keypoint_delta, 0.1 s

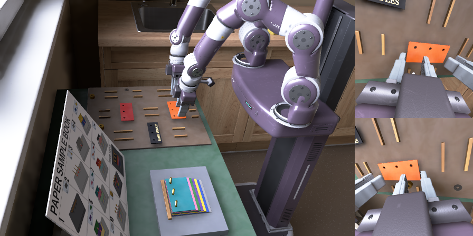R 50 697 1133, -1 95 -30, -18 30 94, 31. L 72 696 1023, -12 96 24, -18 -26 95, 37. Base. Camera 1555, 5 59 81, 100 -8 0

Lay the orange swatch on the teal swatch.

R500500499499500501499500501 L500500499499499501499500501 B500500500
